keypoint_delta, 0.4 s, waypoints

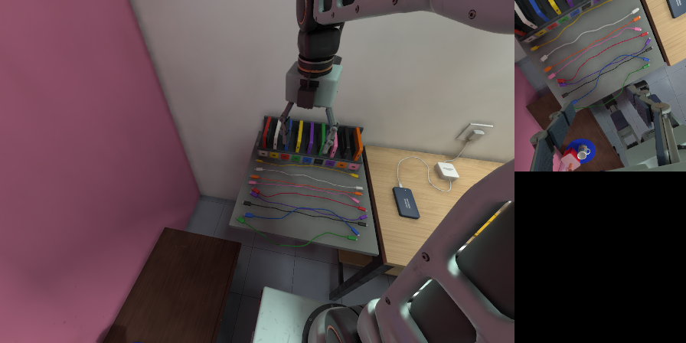R 124 349 402, 9 100 1, 90 -7 -42, 91. Base. Camera 696, 0 76 65, 100 0 0

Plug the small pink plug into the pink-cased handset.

R525541509600493477462496517 B500500500
